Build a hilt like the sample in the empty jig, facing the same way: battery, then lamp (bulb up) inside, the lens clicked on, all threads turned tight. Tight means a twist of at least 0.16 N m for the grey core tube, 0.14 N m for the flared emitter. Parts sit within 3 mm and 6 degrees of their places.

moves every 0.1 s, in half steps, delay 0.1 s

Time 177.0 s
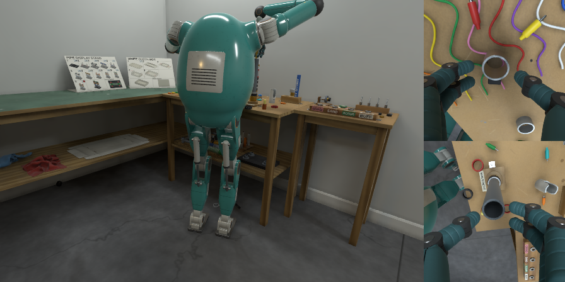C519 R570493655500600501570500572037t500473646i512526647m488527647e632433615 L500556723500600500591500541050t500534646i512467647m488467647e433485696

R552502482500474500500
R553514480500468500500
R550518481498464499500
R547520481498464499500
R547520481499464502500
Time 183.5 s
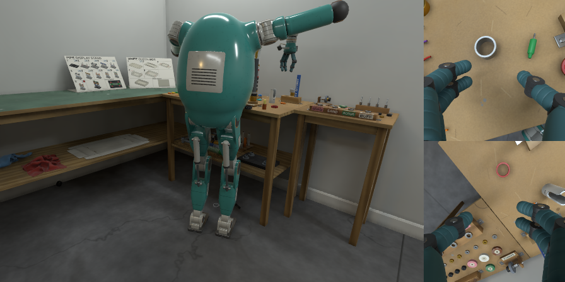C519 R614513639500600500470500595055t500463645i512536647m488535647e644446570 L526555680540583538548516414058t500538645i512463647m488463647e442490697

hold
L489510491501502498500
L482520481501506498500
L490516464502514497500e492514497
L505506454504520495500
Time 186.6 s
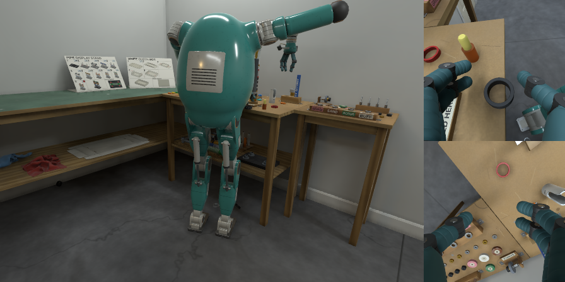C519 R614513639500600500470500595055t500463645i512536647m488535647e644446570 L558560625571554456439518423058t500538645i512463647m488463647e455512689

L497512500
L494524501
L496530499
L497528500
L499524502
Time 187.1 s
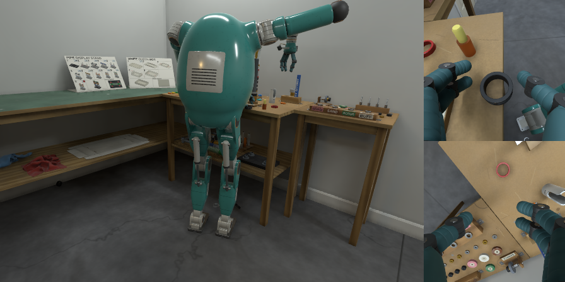C519 R614513639500600500470500595055t500463645i512536647m488535647e644446570 L557565625571554456439518423058t500538645i512463647m488463647e454514688

L500520500
hold
L500504500
hold
Lt500492500i500505500m500505500
Lt500490500
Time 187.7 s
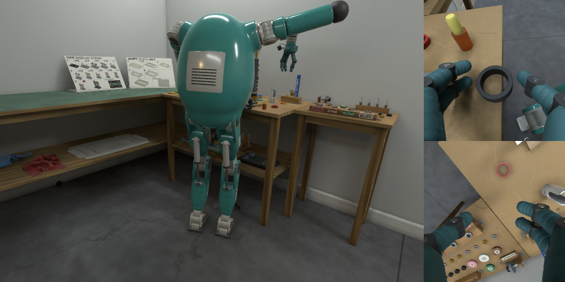C519 R614513639500600500470500595055t500463645i512536647m488535647e644446570 L557568625571554456439518423057t500538645i512463647m488463647e454516687

Lt500495500i500505500m500505500
Lt500495500i500505500m500505500
Li500505500m500505500
Li500502500m500502500
Lt500494499i500504499m500504499
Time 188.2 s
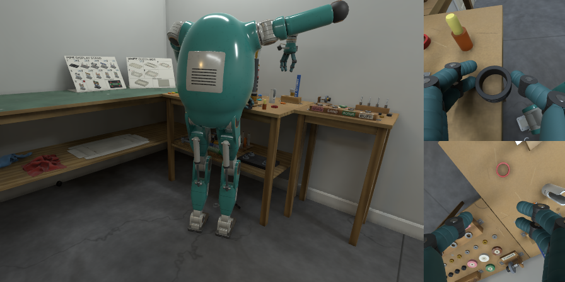C519 R614513639500600500470500595055t500463645i512536647m488535647e644446570 L557568625571554456439518423041t500529646i512471647m488470647e454516687

Lt500490497i500506498m500507498
hold
Lt500492498i500505499m500510498
L500490500t500494499
L500472500i500501500
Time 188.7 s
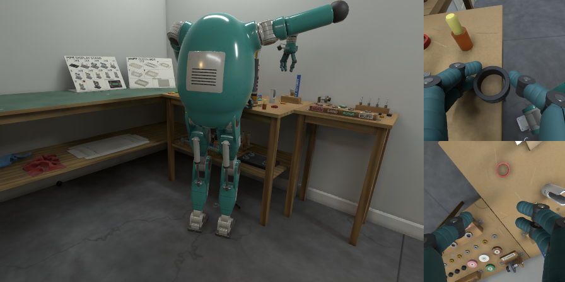C519 R614513639500600500470500595055t500463645i512536647m488535647e644446570 L557568625571554456439518423035t500525645i512477645m488469647e454516687

L493456512t500496499i500499501m500508499
L478450531t500497499i500498501m500506499
L463456555t500498500i500497501m500505499
L450468575t500499500
L443474590500502500500i500497501m500504500
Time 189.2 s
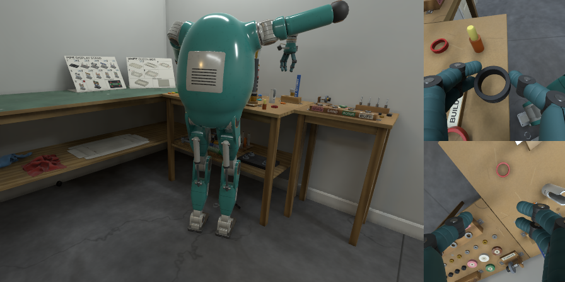C519 R614513639500600500470500595055t500463645i512536647m488535647e644446570 L551557633572554456439518423037t500526645i512476646m488470647e449505692

L441478593
L443474597t500499500i500498500e523322525
L445466594m500503499e531334506
L455446582500500503500
L472420566i500499500
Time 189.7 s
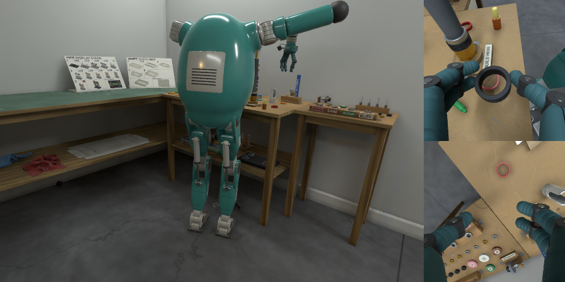C519 R614513639500600500470500595055t500463645i512536647m488535647e644446571 L537549658572554456439518423039t500527646i512473646m488470647e449465700

L490404543t500498499m500504499
L508392519t500496499i500501500m500505499
L522390497500500500500t500495498i500503499m500506499
L531390486t500492498i500504499m500508499
L537396478
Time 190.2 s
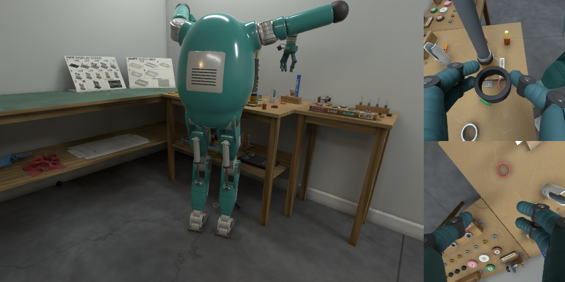C519 R614513639500600500470500595055t500463645i512536647m488535647e644446571 L537522665572554457439518423037t500527645i512474646m488470647e451432692

L544398476500500500500t500494499
L552404475500498500500t500496499m500507499
L562410472t500498500i500499501m500506499
L575426474i500498501m500505499e542464464
L593448478t500499500
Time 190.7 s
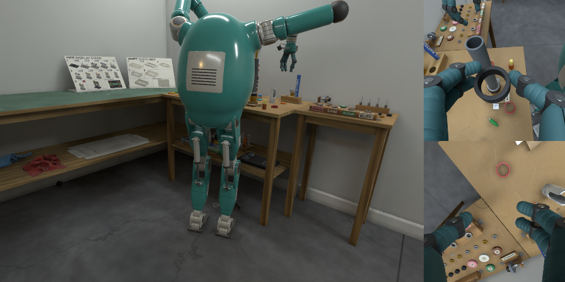C519 R614513639500600500470500595055t500463645i512536647m488535647e644446571 L551496658572555457440518422036t500526645i512476646m488470647e457411678

L589476485i500498500m500504499
L570498491
L541508496t500499499i500498500
L516506499
hold
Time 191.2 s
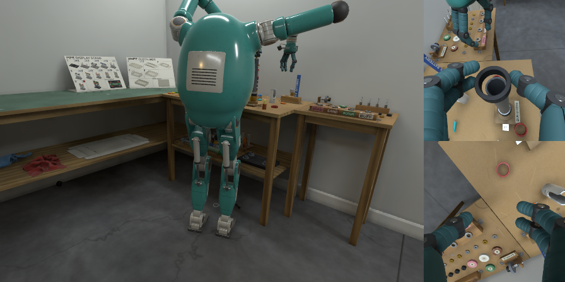C519 R614513639500600500470500595055t500463645i512536647m488535647e644446570 L569493655572555457440518422039t500527645i512473646m488470647e472410674

L500500500t500494499i500502500m500506499
Lt500491498i500505499m500509498
Lt500489497i500507498m500511498 E499492
E496470
Lt500491498m500512498 E492437
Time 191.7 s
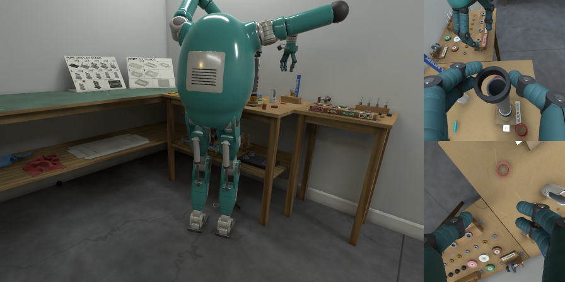C519 R614513639500600500470500595055t500463645i512536647m488535647e644446570 L569493655572555457440518422034t500525645i512478645m488470647e472411675

E488404
Lm500513497 E485377
Li500501500 E484364
E484366
E486383
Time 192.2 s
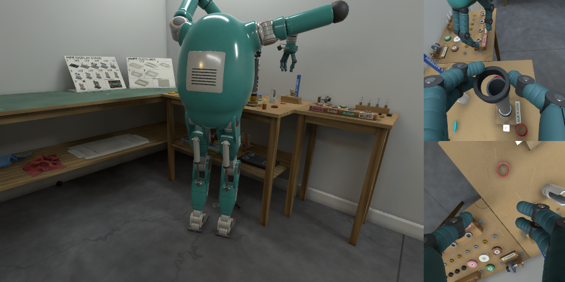C519 R614513639500600500470500595055t500463645i512536647m488535647e644446570 L569493655572555457440518422033t500525645i512480644m488470647e472411675

E489413
hold
hold
hold
hold
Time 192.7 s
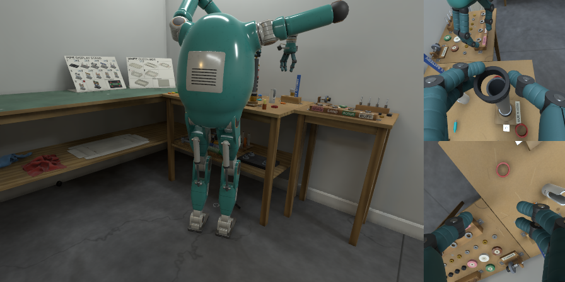C519 R614513639500600500470500595055t500463645i512536647m488535647e644446570 L569493655572555457440518422032t500525645i512481644m488470647e472411675

hold
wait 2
L498504496503500499500t500493498i500499501m500511498
L498510492504500500500t500495499i500497501m500509498
L499508495503500502500t500497499i500496501m500508498
L499502497502500501500t500498500i500496501m500507499
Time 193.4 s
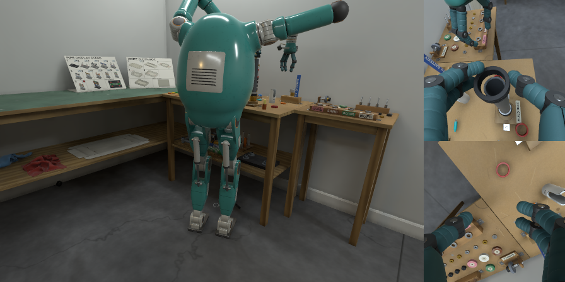C519 R614513639500600500470500595055t500463645i512536647m488535647e644446570 L568494654572556458440519423034t500525645i512479645m488470647e471411675

Lt500498500m500506499
Lt500498500i500497501m500505499
hold
L502506501t500498499
L502510501m500504499
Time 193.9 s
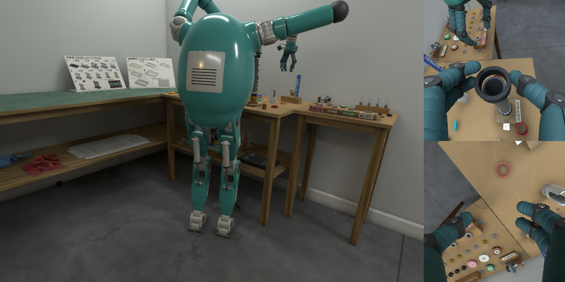C519 R614513639500600500470500595055t500463645i512536647m488535647e644446570 L568494654572556458440520423037t500527646i512475646m488470647e472411675

L502512501i500499500m500504500
L502510501
L500510500
L500512500
L500512500
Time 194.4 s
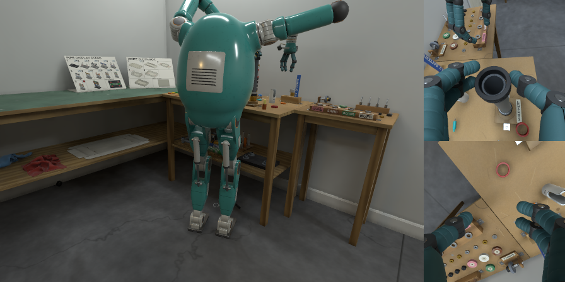C519 R614513639500600500470500595055t500463645i512536647m488535647e644446570 L568497654572556458440520423038t500527645i512474646m488470647e472413677

L500510500t500498500
L500510500
L500512500
L500512500m500503499
L500510500
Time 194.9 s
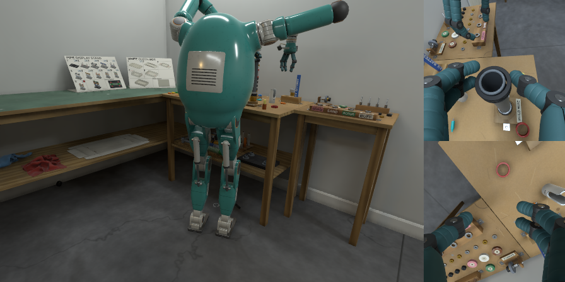C519 R614513639500600500470500595055t500463645i512536647m488535647e644446570 L568500654572556458440520423038t500528646i512474646m488470647e473416679

L500512500
L500512500
L500512500
L500510500
hold
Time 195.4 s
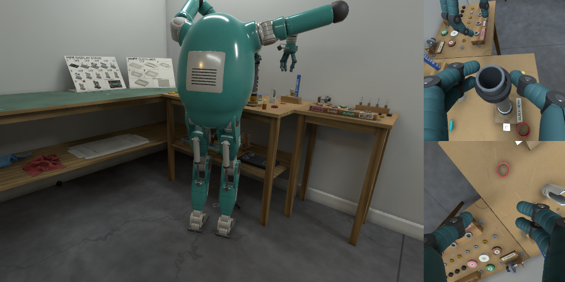C519 R614513639500600500470500595055t500463645i512536647m488535647e644446570 L568503654572556458440520423038t500528646i512474646m488470647e473419682

hold
hold
hold
L500518500t500496499m500505499
L500538500t500493498i500503499m500507498
L500552500t500489497i500506499m500510498
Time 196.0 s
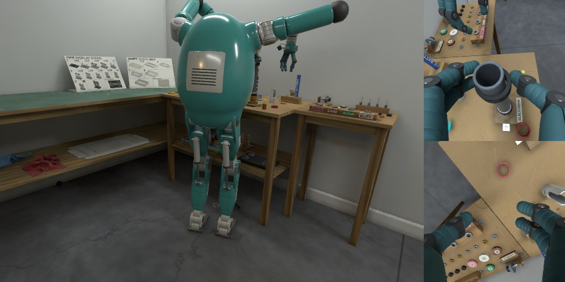C519 R614513638500600500470500595055t500463645i512536647m488535647e644446570 L568506654572556458440520423038t500527646i512474646m488470647e473421683

L499556502t500489497i500506499m500511498
L500558500
L500560500t500493498i500501499m500509498
L500560500t500495499i500499500m500508499
L499558502t500497499i500498500m500507499
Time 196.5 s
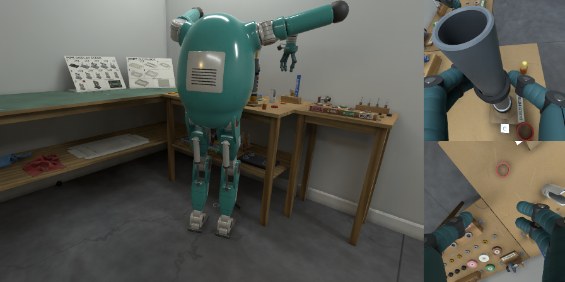C519 R614513639500600500470500595055t500463645i512536647m488535647e644446570 L569521654572556458440520423034t500525645i512478645m488470647e473437692

L500556500t500498500i500498501m500506499
L500558500i500498501
L500558500t500496499i500499500m500508498
L500558500m500506499
L498550499t500496499
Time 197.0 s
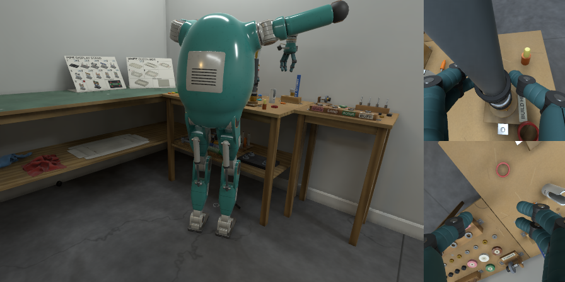C519 R614513639500600500470500595055t500463645i512536647m488535647e644446570 L569537654572556458440520423036t500526646i512476646m488470647e473454697

L500542500m500506499
L500530500t500495499i500501500m500508499
L500522500t500496499m500506499
L500510500t500499500m500502500
Lt500501500i500499500m500499500
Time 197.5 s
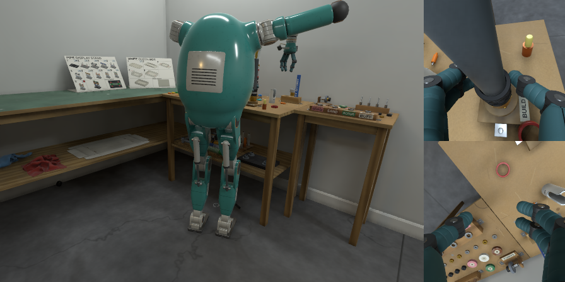C519 R614513639500600500470500595055t500463645i512536647m488535647e644446570 L568546654572556459440520423036t500526646i512476646m488470647e473465698

L500500500t500502500i500497500m500498500
Lt500504500i500495500m500497500
Lt500505500i500494500m500496500
Lt500508500i500492501m500495500
Lm500498500
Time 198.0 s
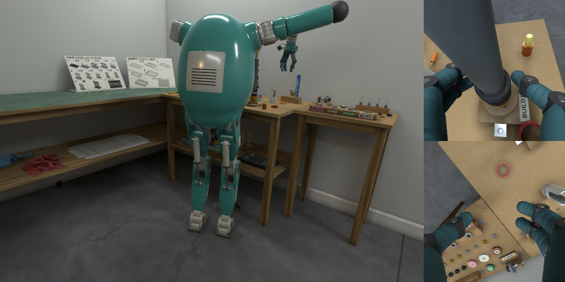C519 R614513639500600500470500595055t500463645i512536647m488535647e644446570 L568546654572556459440520423045t500531646i512471646m488466647e473466698

hold
Li500498500
L496500502
L481494512
L463488522
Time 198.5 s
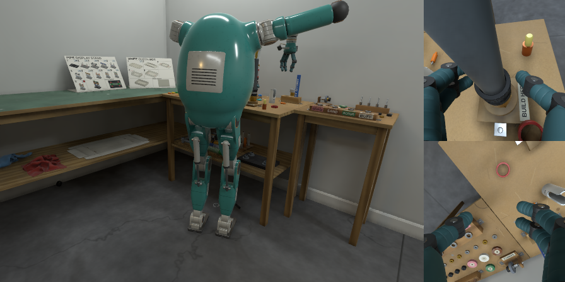C519 R614513639500600500470500595055t500463645i512536647m488535647e644446570 L568546655572556459440520423054t500536646i512466647m488465647e473465698

L450484529
L446482533
L447484531
L450486529
L447492534501494503500
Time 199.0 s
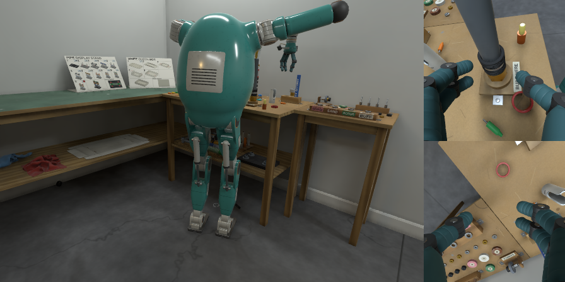C519 R614513639500600500470500595055t500463645i512536647m488535647e644446570 L555542662572556459440520422054t500536646i512466647m488465647e464456699

L442498538504486505500
L441500537507476509500
L446498533507468511500
L454498526508466514500
L459498522507466516500
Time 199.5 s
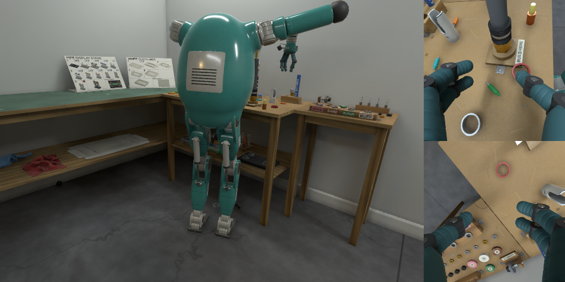C519 R614513639500600500470500595055t500463645i512536647m488535647e644446570 L540541672574563476455520413054t500536646i512465647m488465647e443456698

L462498524505464515500
L464498525505462515500
L464498525502464515500
L464498525502464515500
L465498523501464514500
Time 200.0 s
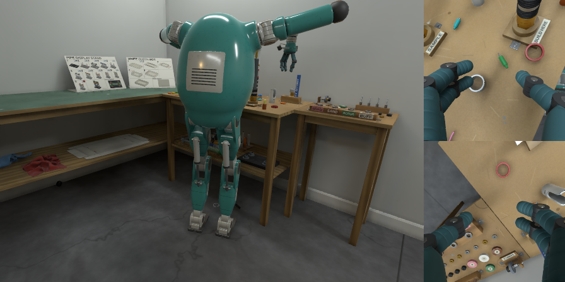C519 R614513639500600500470500595055t500463645i512536647m488535647e644446570 L529541679567574502482519403054t500536646i512465647m488465647e424469694

L463500522500464516500
L463500522497464517500e500490500
L464498521497464517500e504486500
L464498518495466516500e503488499
L465498516495466513500e502490501
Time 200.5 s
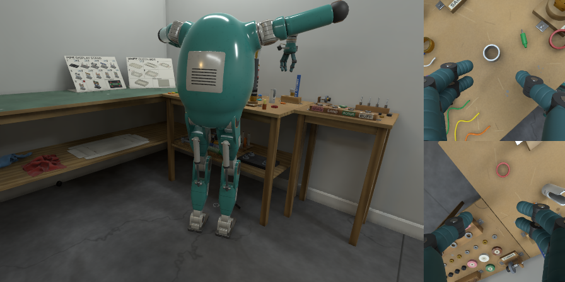C519 R614513639500600500470500595055t500463645i512536647m488535647e644446570 L519541685551583521512517402054t500536646i512465647m488465647e422469693

L461502514494464515500e503490502
L460498513494464515500
L460496509492466514500
R500502500 L459500506490466513500
L460500504488464512500
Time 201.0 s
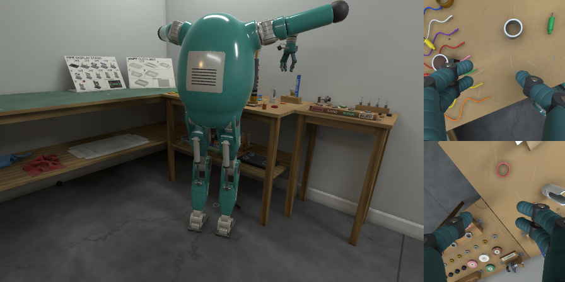C519 R614513639500600500470500595055t500463645i512536647m488535647e644445570 L508541688532591528540514410054t500536646i512465647m488465647e422466693

L460500501488464512500
L460500501489464510500
L459500499488466509500
L459500499486466508500
L459500499486464508500e486486492
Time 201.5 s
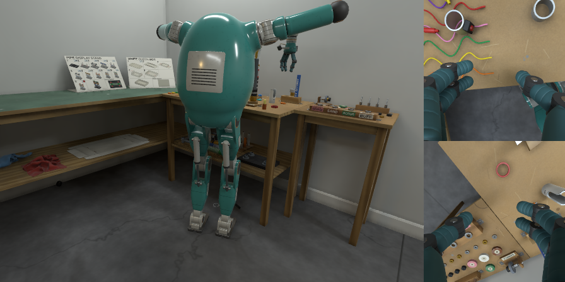C519 R614513639500600500470500595055t500463645i512536647m488535647e644446571 L497541688514596525567509426054t500536646i512465647m488465647e420464692

L459500499485464505500e483484490
L459500499485466505500
L458500500485466505500
L460498501486464503500
L456500499485464502500
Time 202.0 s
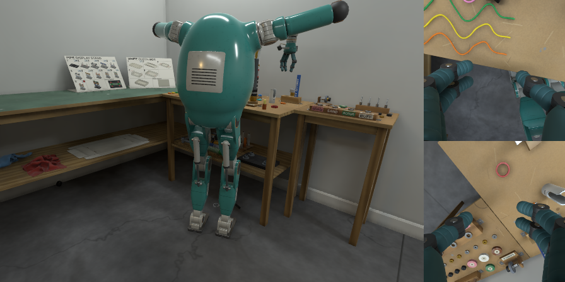C519 R614513639500600500470500595055t500463645i512536647m488535647e644446571 L485540688503599515587505451054t500536646i512465647m488465647e414461689

L452500499483466501500
L443500498484466500500
L436502499487470499500
L437500497491478499500
L448500497496488500500
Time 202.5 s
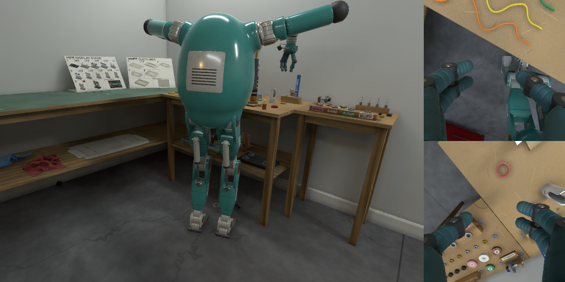C519 R614513639500600500470500595055t500463645i512536647m488535647e644446571 L471541687500600502598500479054t500536646i512465647m488465647e402459680

L470500499
hold
hold
E500501
E502517
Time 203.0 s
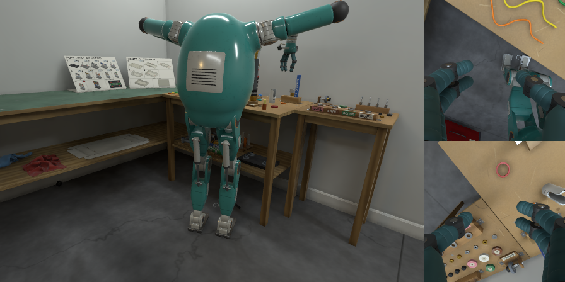C519 R614513639500600500470500595055t500463645i512536647m488535647e644446571 L465541687500600500598500482054t500536646i512465647m488465647e397457674

E506545
E511580
E515610
E517630
E517633
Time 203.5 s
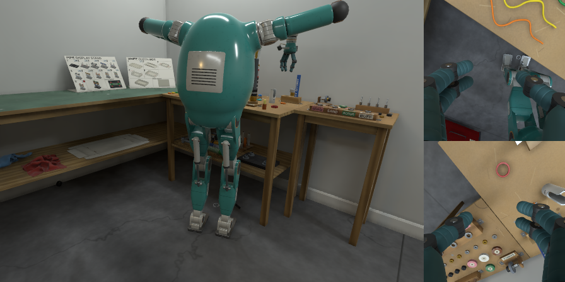C519 R614513639500600500470500595055t500463645i512536647m488535647e644446571 L466541687500600500598500482054t500536646i512465647m488465647e397457674

E515621
E512594
E507558
hold
hold
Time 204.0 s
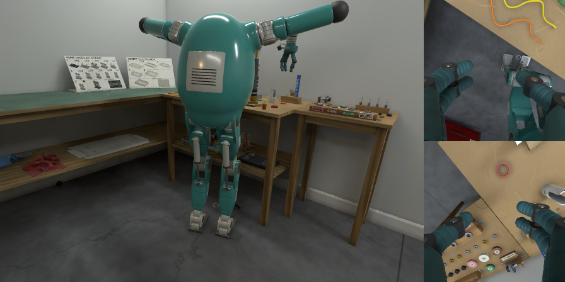C519 R614513639500600500470500595055t500463645i512536647m488535647e644446571 L466541687500600501598500482054t500536646i512465647m488465647e397457674

hold
hold
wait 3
B494500500
B484500500
B472500500
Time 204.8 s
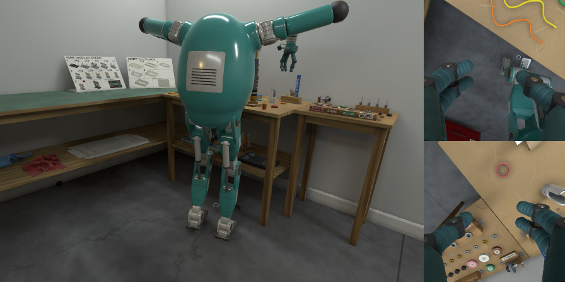C519 R614513639500600500470500595055t500463645i512536647m488535647e644446570 L465541687500600500598500482054t500536646i512465647m488465647e397457674

B461500499
B452500499
B444500499
B438500500
B435500499
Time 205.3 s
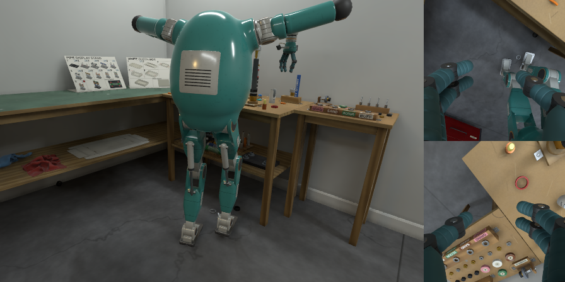C519 R608513618500600500470500595056t500463645i512536647m488535647e637446549 L459541666500600500598500482054t500536646i512465647m488465647e390457653

B433500499
B433500499
B435500500
B441500499
B447500499
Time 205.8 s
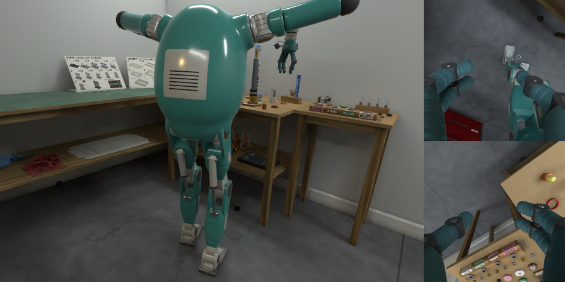C519 R596513583500600500470500595056t500463645i512536647m488535647e626446515 L448540632500600501598500481054t500536646i512465647m488465647e379457620

B455500499
B464500500
B475500500
B487500500
hold
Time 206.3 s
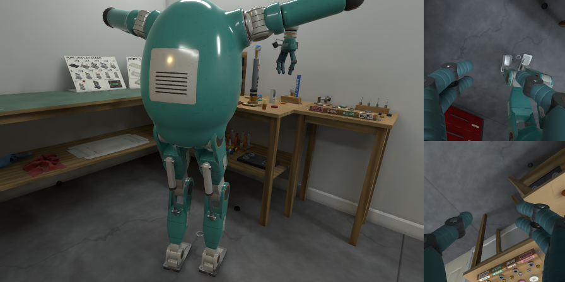C519 R589513561500600500470500596056t500463645i512536647m488535647e618446493 L441540610500600501598500481054t500536646i512465647m488465647e372457599

hold
hold
hold
hold
hold
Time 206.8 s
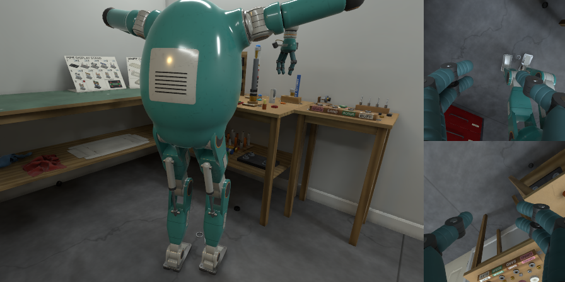C519 R589513561500600500470500596056t500463645i512536647m488535647e618446493 L441541611500600500598500481054t500536646i512465647m488465647e372457599

hold
R502526501 L490520503500496500500
R501554498 L481538506500490500500
R502582497 L474550508500480500500
R505602496500502500500 L473554510500472500500
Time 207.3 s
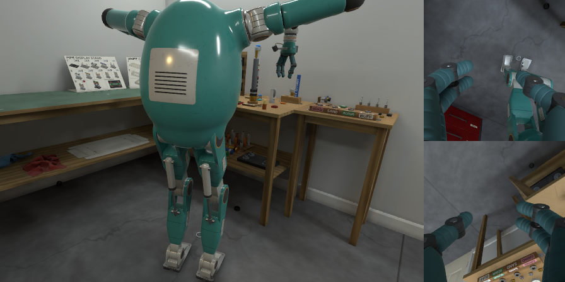C519 R589518561500600500470500596056t500463645i512536647m488535647e619447494 L439544611500600500599500485054t500536646i512465647m488465647e371458598

R507614498500504500500 L473556510500466500500
R506614499 L476556509500464500500
R504612498501502498500 L476554509500462500500
R505614496501502498500 L474554508500462500500
R505614496e507546543 L474554508501464498500
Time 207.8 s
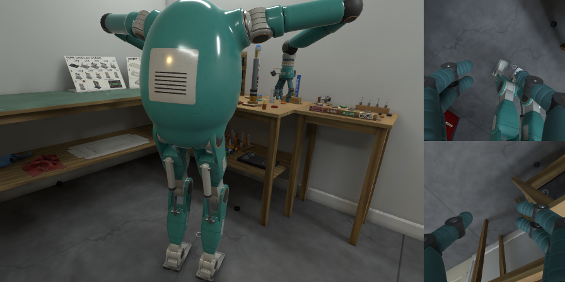C519 R591548561500600500472500596056t500463645i512536647m488535647e622456502 L432559613500600500599500515054t500536646i512465647m488465647e370464597

R505614496500502500500 L474556508501464498500
R506610499 L474554508500464500500
R504606498501502498500 L475554506500464500500e502518504
R504586498 L478556506500464500500
R501560498 L480556507500468500500
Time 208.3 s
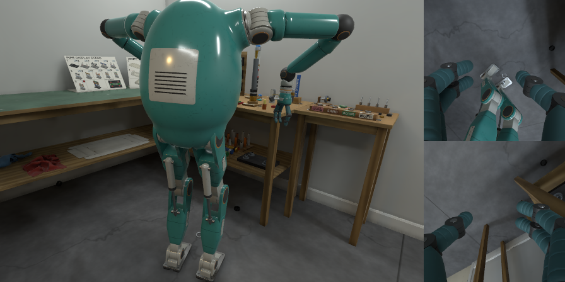C519 R592578560500600499474501597056t500463645i512536647m488535647e623471513 L425574615500600500588500548054t500536646i512465647m488465647e369470597

R500530500 L484552505500478500500
L490546503500488500500
L496526502
hold
hold
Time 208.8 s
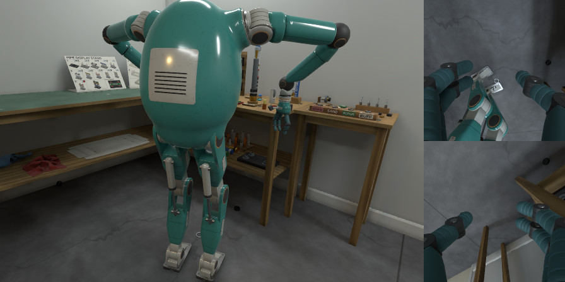C519 R592586560500600500474500597056t500463645i512536647m488535647e623476515 L421586617500600499578501562054t500536646i512465647m488465647e370477598

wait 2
L500500500
R501506498499502502500 L500506497
R500514497e503514500 L499514494e497516500
R498522496499500502500e507524500 L498522496e493526502
R498528493e509532502 L498528496497500500500e494534505
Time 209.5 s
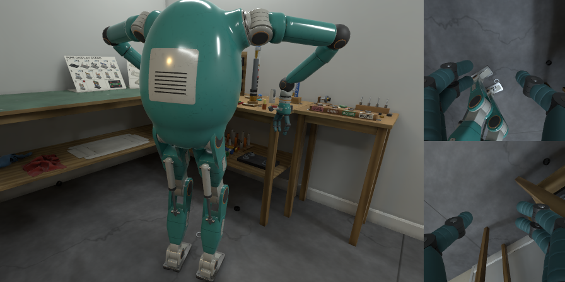C519 R592588560500600499475501597056t500463645i512536647m488535647e623477515 L421588616500600499578501562054t500536646i512465647m488465647e370479598

R500530497500500500500e510534503 L500530500e492536507
R500534500e510540503 L500534500e494540508
R500542500e510548503 L500544497e494546508
R500542503500500500500e508548503 L502544501500498500500e495548506
R500550500e506552505 L500550500500498500500e498552506
